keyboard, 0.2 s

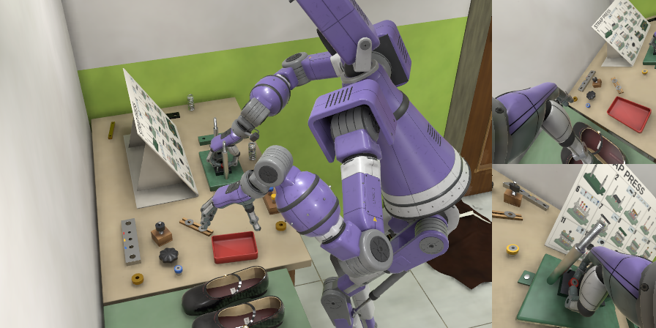R -111 1122 1510, -2 100 0, -100 -2 1, 7, tips 18 31 107, 18 60 108, 6 45 62, -11 43 56. L -63 927 1029, 0 100 0, 96 0 -28, 96, tips 15 12 123, 21 -106 124, 4 -106 125, -13 -107 122. Base. Camera 1155, -2 59 80, 100 3 0

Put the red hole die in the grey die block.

R> z3 thumb 0 -2 0 index 0 2 0
